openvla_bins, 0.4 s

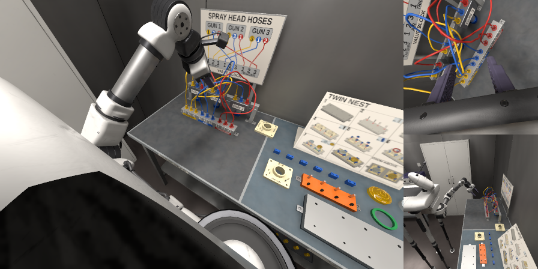R 26 -203 479, 39 15 91, 21 94 -25, 50. Base. Camera 596, 0 -67 -75

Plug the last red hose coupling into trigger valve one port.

done
